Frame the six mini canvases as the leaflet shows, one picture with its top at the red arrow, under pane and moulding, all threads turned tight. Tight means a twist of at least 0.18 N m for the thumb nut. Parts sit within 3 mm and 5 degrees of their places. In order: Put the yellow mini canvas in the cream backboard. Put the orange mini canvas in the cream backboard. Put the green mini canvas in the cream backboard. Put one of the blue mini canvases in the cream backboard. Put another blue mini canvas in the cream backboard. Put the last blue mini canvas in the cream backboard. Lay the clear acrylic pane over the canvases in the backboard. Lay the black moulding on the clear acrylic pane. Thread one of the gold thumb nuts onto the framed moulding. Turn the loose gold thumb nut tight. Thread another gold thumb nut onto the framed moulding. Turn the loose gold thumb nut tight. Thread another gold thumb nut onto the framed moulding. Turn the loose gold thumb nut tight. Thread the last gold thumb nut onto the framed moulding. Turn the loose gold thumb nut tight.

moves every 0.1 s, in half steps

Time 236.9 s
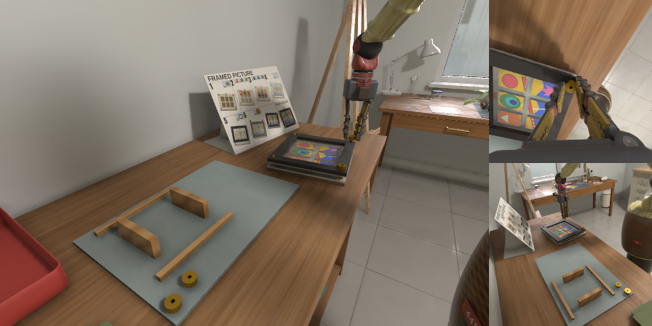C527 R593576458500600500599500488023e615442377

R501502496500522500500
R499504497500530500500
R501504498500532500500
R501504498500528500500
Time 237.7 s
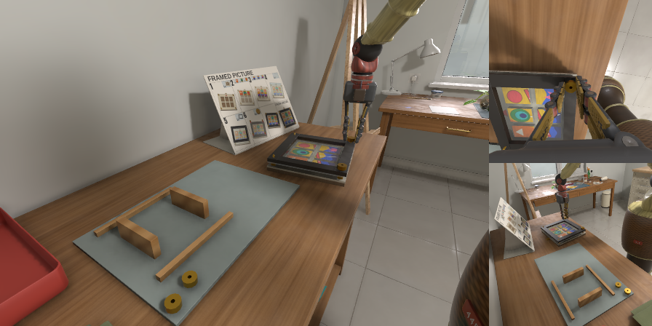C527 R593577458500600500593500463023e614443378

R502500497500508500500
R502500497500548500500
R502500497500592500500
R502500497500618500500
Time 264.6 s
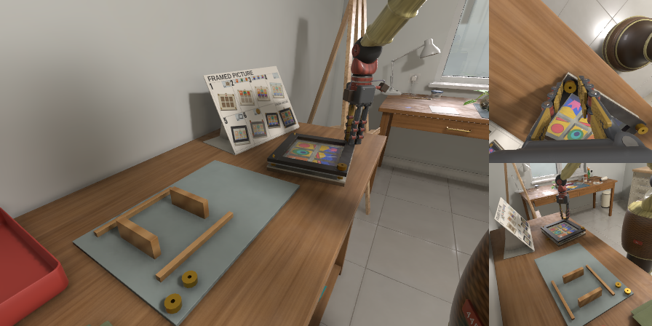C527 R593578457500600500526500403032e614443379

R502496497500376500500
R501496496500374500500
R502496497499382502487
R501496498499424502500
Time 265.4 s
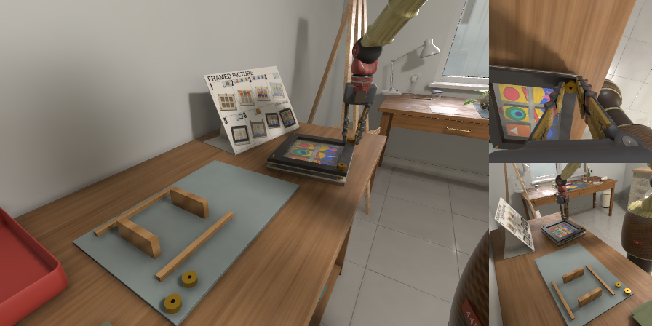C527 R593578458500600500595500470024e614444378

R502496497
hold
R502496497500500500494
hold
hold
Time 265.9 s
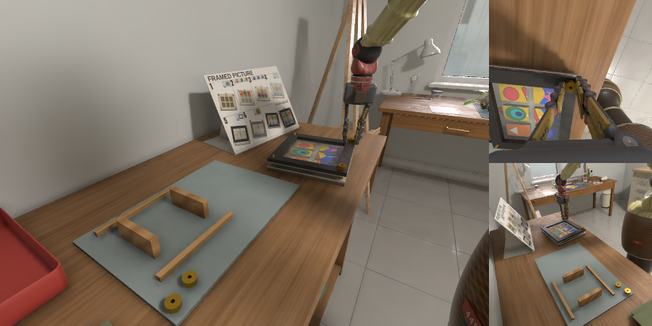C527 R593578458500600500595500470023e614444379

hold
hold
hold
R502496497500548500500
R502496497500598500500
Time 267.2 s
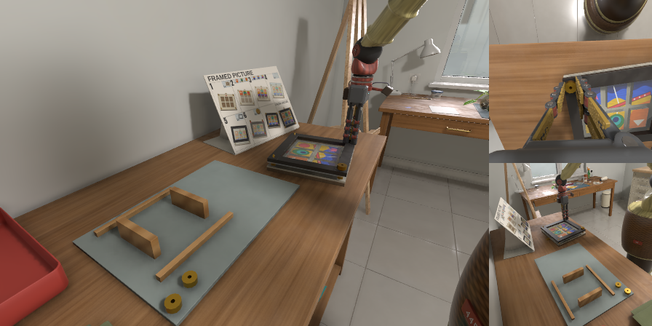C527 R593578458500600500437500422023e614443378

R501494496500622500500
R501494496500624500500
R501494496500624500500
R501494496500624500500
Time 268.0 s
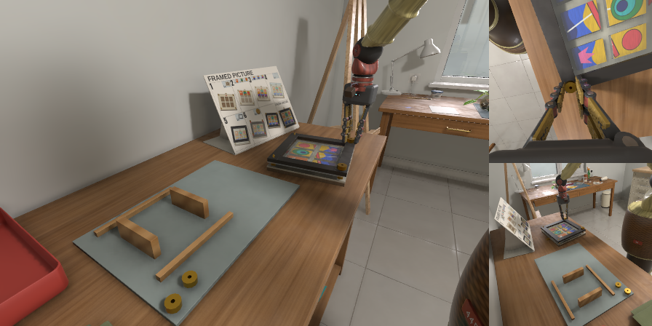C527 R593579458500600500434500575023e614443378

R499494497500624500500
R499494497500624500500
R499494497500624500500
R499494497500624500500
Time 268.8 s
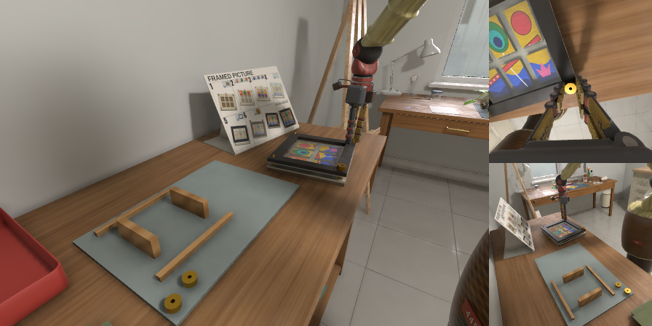C527 R593579457499600500571500571025e614443378

hold
hold
hold
hold
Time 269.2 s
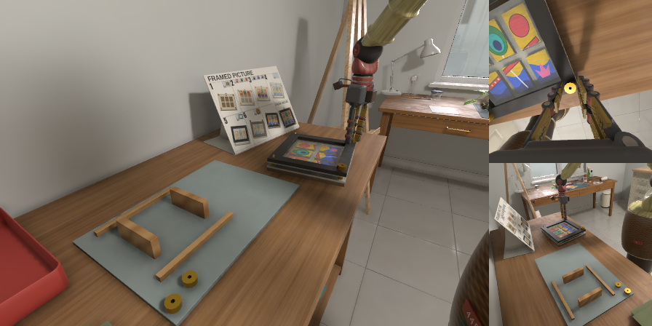C527 R593578458499600500572500569032e615443379

hold
hold
R501476496500498500500
R497456493500494500506
R487436484500480500500
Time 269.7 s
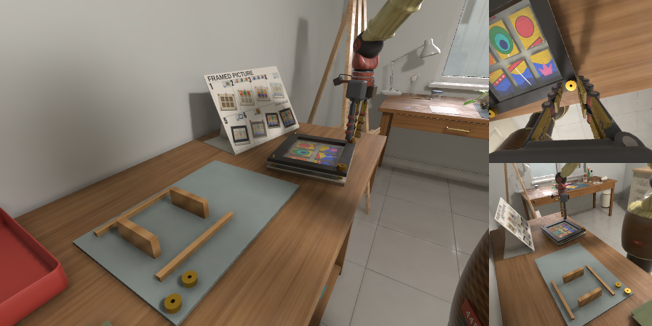C527 R593573457500600500570500572032e615441377

R475434466500464500500
R458452448500442500500
R446478434500426500500
R440496428500416500500
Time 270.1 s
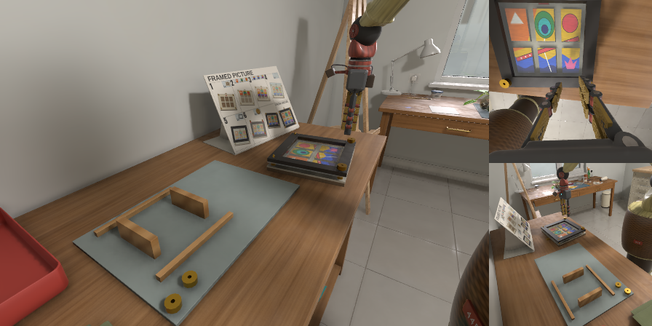C527 R584566446500600501534499594038e612434368

R441496431500416500500
R442496429497416501500
R442494429497416501500
R441496426499416502500
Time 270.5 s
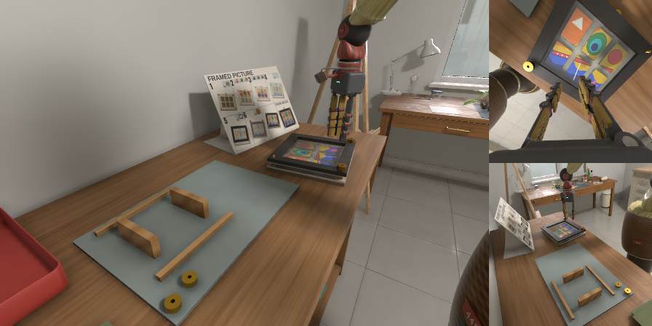C527 R571566432500600500474500597038e607430361

R441496426499416502500
R441496426499416502500
R442496429497416501500
R442496429497416501500
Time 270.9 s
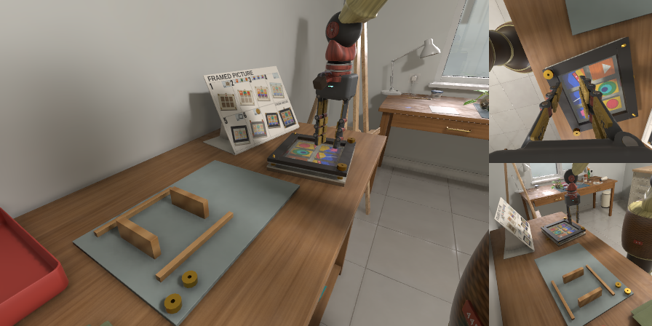C527 R559566418500600500424500565038e602427353

R441496431499416502500
R440496428499416502500
R441498426499416502500
R440496428499416502500
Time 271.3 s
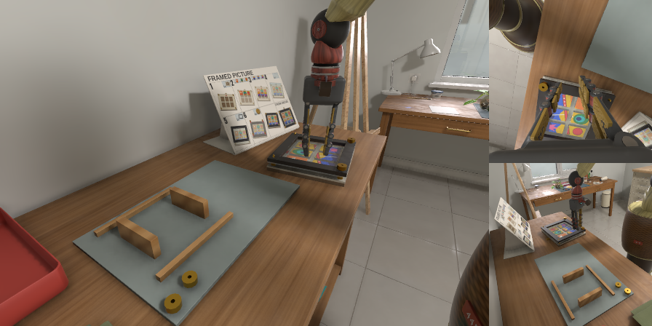C527 R546566403500600501401500511038e597426346

R442496429499416502500
R442498429497416501500
R442498429497418501500
R440496428499418502500
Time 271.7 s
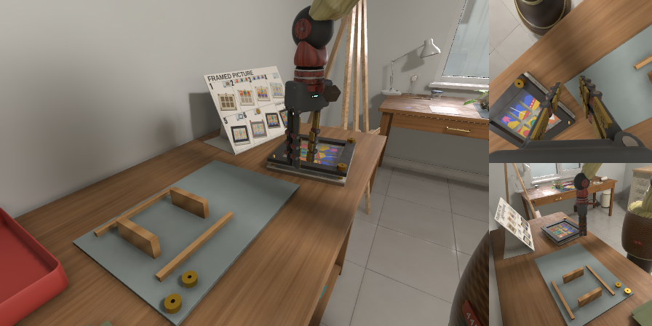C527 R534566389501600500411500454038e592425340

R440496428499416502500
R443496428499416502500
R442496429499416502500
R442498429499416502500
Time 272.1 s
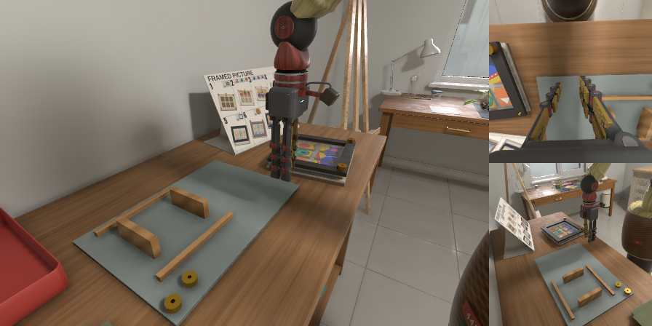C527 R522566375500600501453501412038e587425334

R440498428497416501500
R442498429497416501500
R441496431499416502500
R441496431499416502500
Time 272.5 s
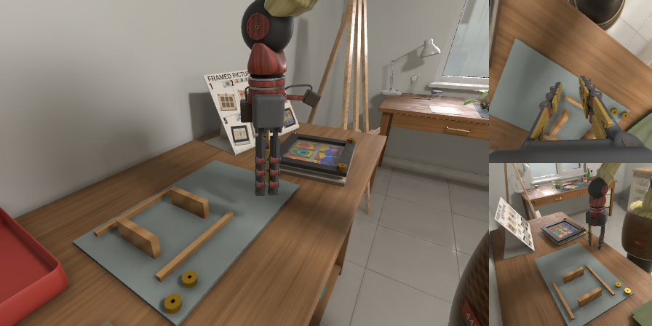C527 R509566361501600500510500401038e580427328

R442496429499416502500
R441496431499416502500
R441496431499416502500
R443498430497416501500
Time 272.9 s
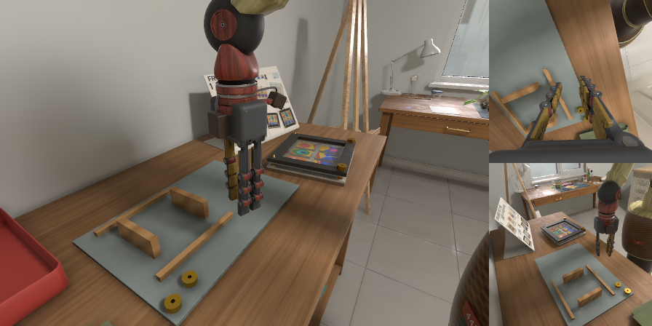C527 R497566346501600501565500424038e574429322

R442498432497416501500
R442498432497416501500
R441498431499418502500
R442502432499418502500
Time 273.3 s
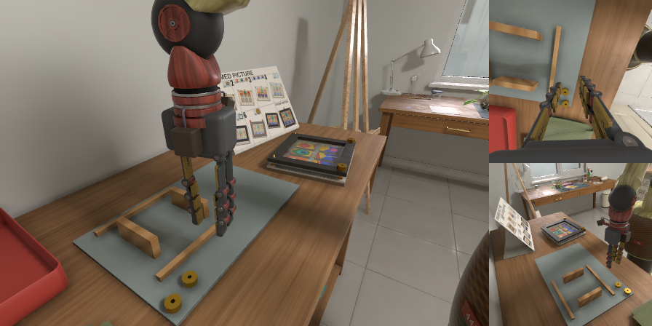C527 R484566332501600501596499473038e566432316

R447512435499420502500
R459536450499438502500
R474558468499460502500
R490564486497480501500
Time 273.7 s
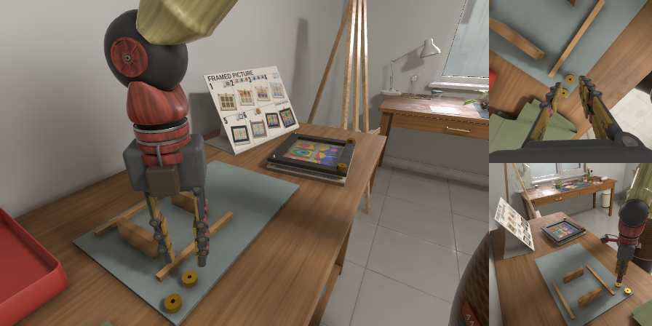C527 R476575322501600501599499512038e558439312

R498550496
R503526502
Re499516502
R504496501501500503500
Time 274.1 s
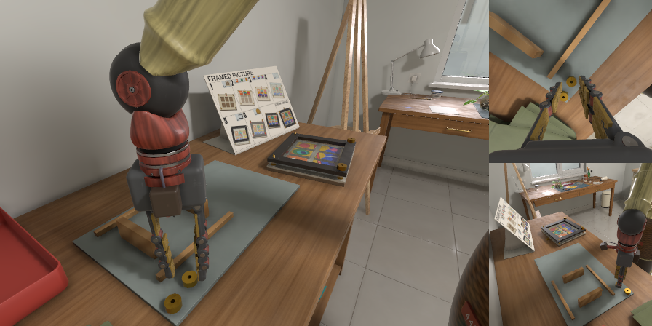C527 R476580322501600500599499513038e555443312

hold
hold
hold
hold
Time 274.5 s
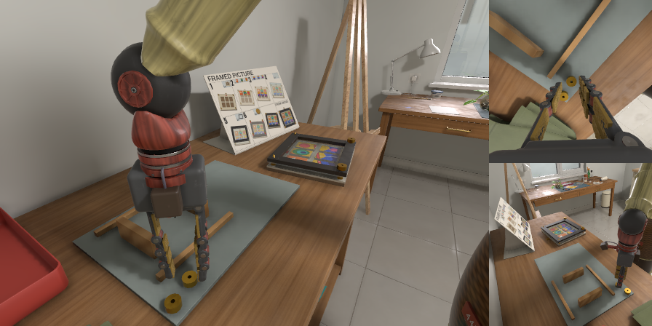C527 R476580322500600500599500513038e556443312

R502496504
R503496507
hold
hold
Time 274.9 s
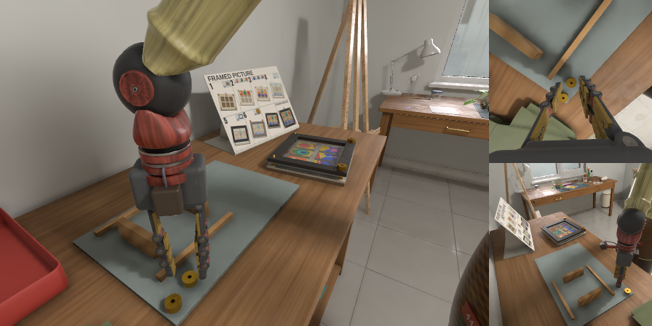C527 R476580323500600500599500513038e556443312

hold
R504510501
R504524501
R504532501
R504528501500500500482
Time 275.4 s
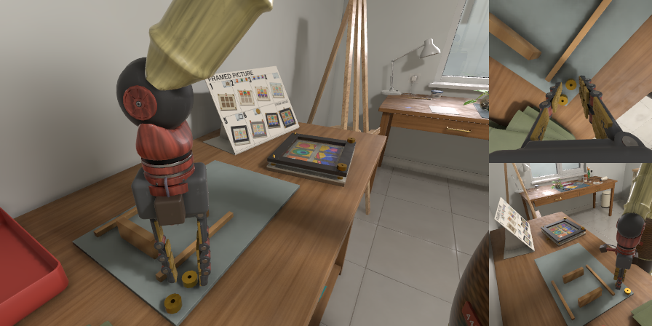C527 R476584323500600500599500513038e554446312

R504516501
R504504501
R502494501499500502500
hold
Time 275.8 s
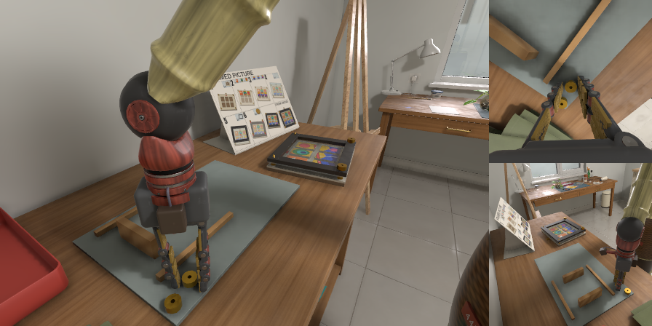C527 R476587322500600500599500513029e553447313

hold
hold
hold
R502494501500500500495
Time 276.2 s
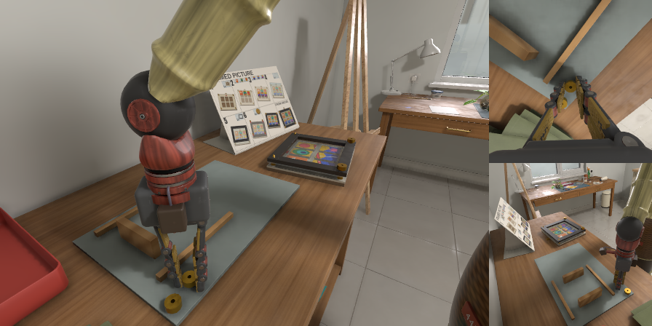C527 R476587323500600500599500513023e553447313

R502478501
R502456501
R503432502
R507418507
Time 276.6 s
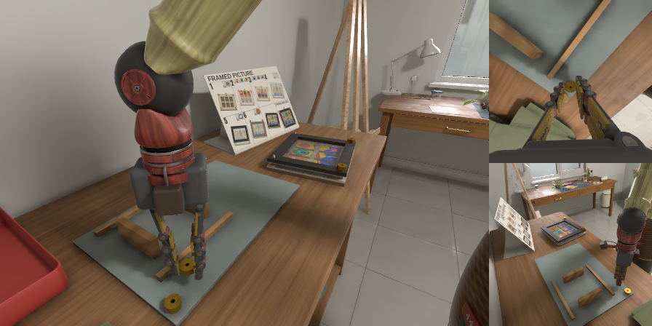C527 R476578323500600500599500513023e556443312

R514418526
R524428547498498499500
R537454581498494499500
R550476608500492500500
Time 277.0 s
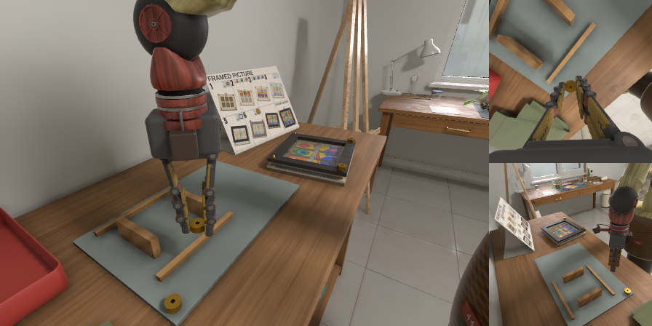C527 R482566334500600499599500516023e564435316

R559494624501492498500
R559496624501494498500
R560498622501494498500
R559496624502492501500
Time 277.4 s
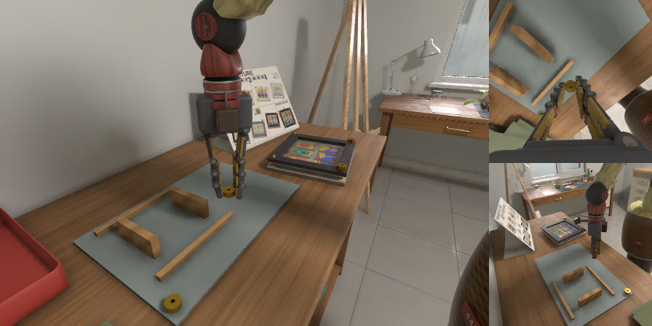C527 R493566359500600499598500521023e570433327

R559496624502492501500
R560496625503492499500
R559498624501492498500
R559498624501492498500
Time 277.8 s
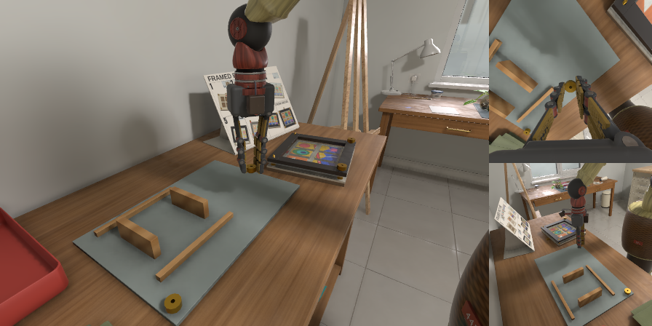C527 R505566385500600499596500526023e575433339

R557498623503492499500
R560498622503492499500
R558496621503494499500
R557498619503494499500
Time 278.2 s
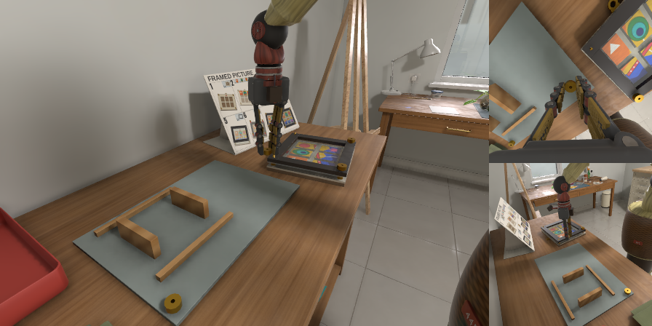C527 R516566410500600499595500531023e579436351

R551512607503494499500
R543528587503494499500
R526538551
R511538519502498501500
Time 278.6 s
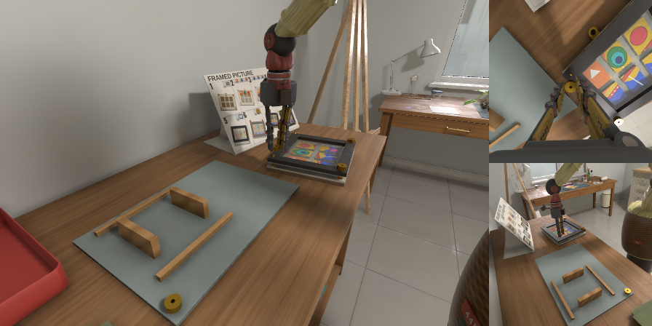C527 R524572426500600499594500534023e581442361

R503524499
hold
R501496498
hold
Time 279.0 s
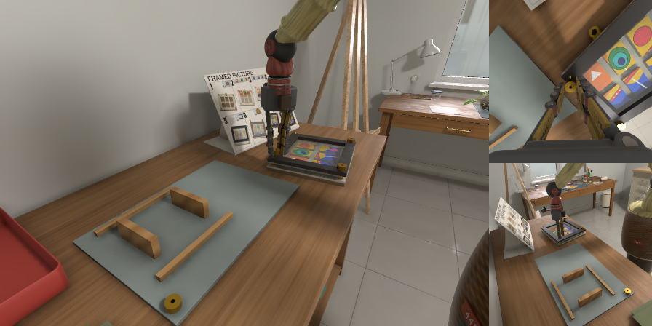C527 R524574426500600500594500534023e581444362

hold
hold
R501496496
R500496493
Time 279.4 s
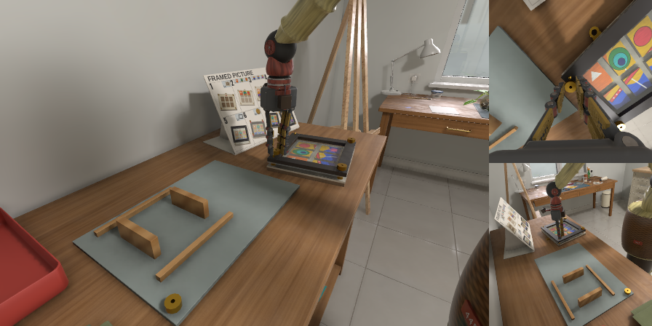C527 R524574426500600500594500534023e581444363

R500496493
hold
hold
R498496506
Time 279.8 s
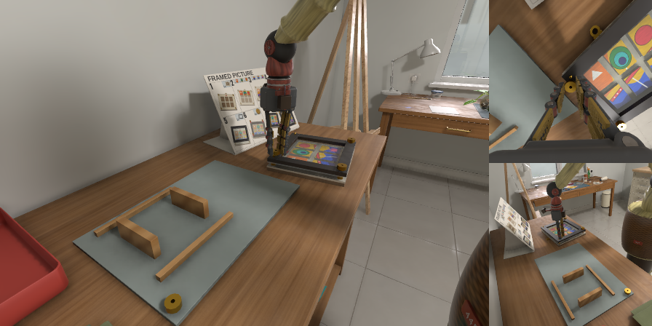C527 R523575426500600500594500534023e581444362

R495496514
R494500515
R498502511
R499502504502506501500
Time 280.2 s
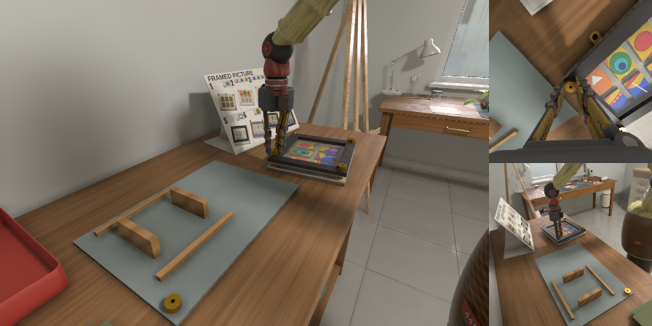C527 R522575429500600499594500534023e580446364

R500500500502512501500
R501502496501522498500
R499502497501530498500
R501504498500532500500
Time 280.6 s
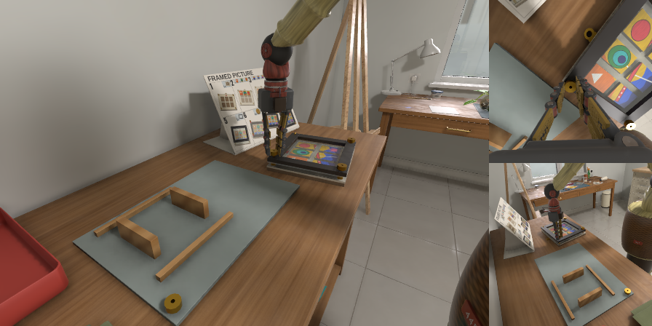C527 R522576429500600500598500518023e579447364

R502504497500528500500
R502500497500516500500
R502498497500506500500
hold
hold
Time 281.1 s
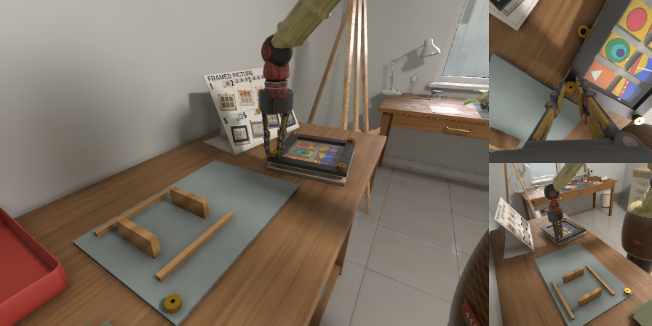C527 R522577429500600500600500508023e579447365

R502498497500548500500
R502498497500596500500
R502498497500622500500
R502498497501622498500
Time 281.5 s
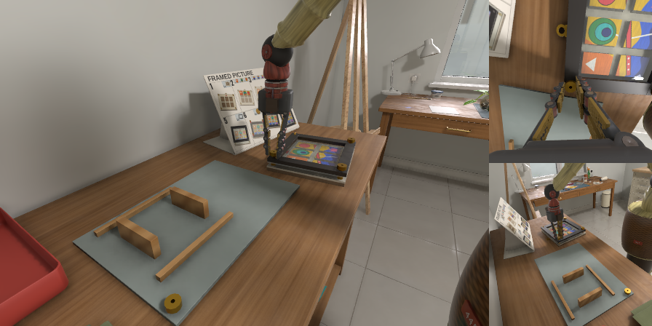C527 R522577429500600500590500456023e579447365

R502498497501622498500
R502498497501624498500
R502498497500624500500
R502498497500624500500
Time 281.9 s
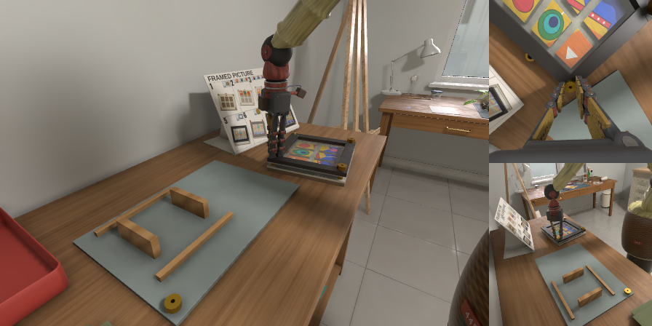C527 R522577429500600500525500403023e579447365

R503498495500622500500
R503498495500622500500
R503500495501624498500
R502500494501624498500
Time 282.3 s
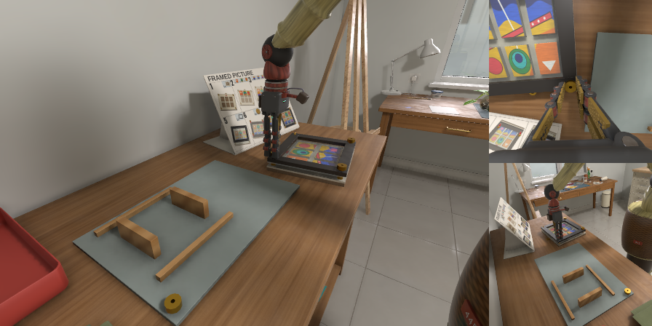C527 R522577429500600500442500418023e579447365

R502500494501622498500
R502500494500622500500
R502500494500624500500
R502500494500624500500
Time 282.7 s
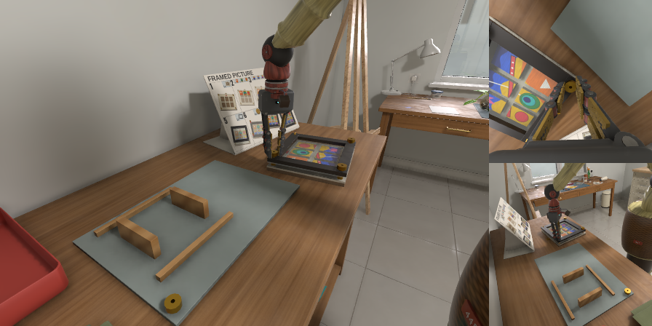C527 R522577429500600500400500491023e579447365

R502500494500622500500
R501500496500622500500
R501500496500624500500
R501500496500624500500
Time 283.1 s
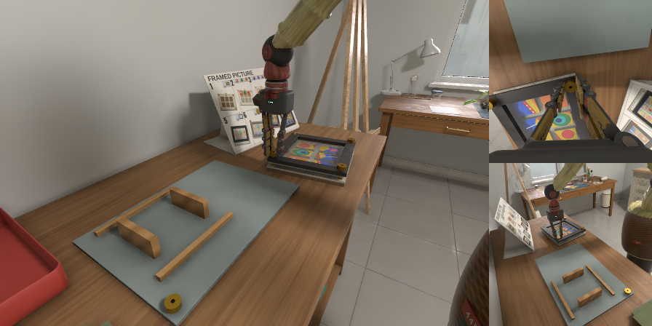C527 R522577429500600500429500570023e579447365

R501500496500624500500
R501500496500622500500
R501500496501622498500
R499500497501616498510
